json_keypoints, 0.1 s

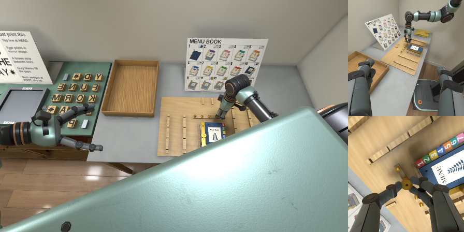R 368 -394 88, 0 0 -100, -63 78 0, 13, tips 0 -16 145, 12 16 146, -12 13 146. L 381 143 355, 0 -87 -50, -100 0 0, 126, tips 0 75 145, 12 -74 147, -12 -74 147. Base. Camera 110 -24 816, 41 -16 -90, -37 -93 0
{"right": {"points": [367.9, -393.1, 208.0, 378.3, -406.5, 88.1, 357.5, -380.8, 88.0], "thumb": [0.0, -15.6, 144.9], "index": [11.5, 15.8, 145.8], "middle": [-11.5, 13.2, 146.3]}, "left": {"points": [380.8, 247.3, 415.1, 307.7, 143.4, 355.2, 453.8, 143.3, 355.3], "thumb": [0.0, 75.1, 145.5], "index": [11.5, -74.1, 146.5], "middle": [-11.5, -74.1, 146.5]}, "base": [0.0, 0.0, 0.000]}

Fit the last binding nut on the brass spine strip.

{"right": {"points": [356.5, -326.9, 211.2, 365.7, -331.7, 91.2, 347.5, -323.2, 91.2], "thumb": [0.0, 2.2, 136.9], "index": [11.5, 3.1, 140.8], "middle": [-11.5, -1.9, 140.3]}, "left": {"points": [380.7, 247.7, 415.0, 307.7, 143.7, 355.1, 453.8, 143.6, 355.3], "thumb": [0.0, 75.2, 145.4]}, "base": [0.0, 0.1, 0.000]}
